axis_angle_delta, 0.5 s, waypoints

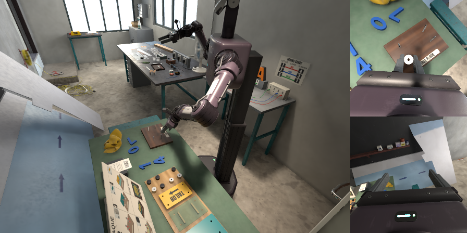R 452 -312 588, 93 23 -30, 23 -97 -2, 110. L 416 135 106, 56 -14 -82, -24 -97 0, 23. Base. Camera 334 1091 878, 0 -82 -57, -100 -2 2

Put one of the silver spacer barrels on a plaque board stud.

right position: -0.1 0.0 0.0
left position: 1.5 -0.2 -1.6; rotation: 0.33 0.94 0.02 0.3; gripper: 1.4
base: 0.0 0.0 0.0
